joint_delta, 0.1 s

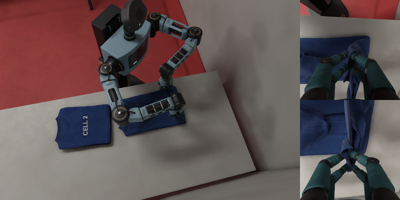R joints 92 40 -85 96 92 -91 6, 505 -144 154, 5 7 -100, 65 75 9, 0, tips 18 -10 131, 19 6 131, -19 7 132, -19 -9 131. L joints 96 12 -88 107 -86 96 144, 358 -25 153, 5 7 -100, 65 75 9, 0, tips 18 2 130, 19 -9 132, -19 -9 132, -19 7 132. Torso joints 644. Base. Camera 564 -599 1362, -18 33 -93, 81 58 5

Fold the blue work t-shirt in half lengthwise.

R500502500502500500500500t500524486i500465473m500463472r500537474 L501498500500500501501500t500476484i500538473m500539472r500461471 B499498500
